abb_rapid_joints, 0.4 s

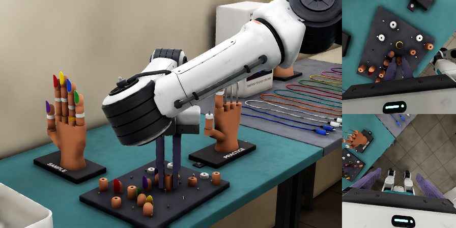R joints 116 5 -85 88 115 -98 86, 370 45 348, 0 0 -100, -1 -100 0, 128. L joints -46 55 38 122 -117 92 8, 242 482 34, 0 0 -100, 2 -100 0, 18. Torso joints 375. Camera -824 390 553, 94 8 -32, 8 -100 0
T_ROB_R: MoveAbsJ [115.8,5.2,-84.7,87.7,115.5,-98.0,86.0], vmax, fine, tool0;
T_ROB_R: g_MoveTo 128.0;
T_ROB_L: MoveAbsJ [-45.8,55.2,38.3,121.6,-116.6,91.8,8.5], vmax, fine, tool0;
T_ROB_L: g_MoveTo 18.1;
Set_torso [375.1];

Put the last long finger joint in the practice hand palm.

T_ROB_R: MoveAbsJ [115.8,5.2,-84.6,87.7,115.5,-98.0,86.0], vmax, fine, tool0;
T_ROB_L: MoveAbsJ [-45.9,55.3,40.5,122.6,-115.3,93.7,8.7], vmax, fine, tool0;
T_ROB_L: g_MoveTo 0.0;
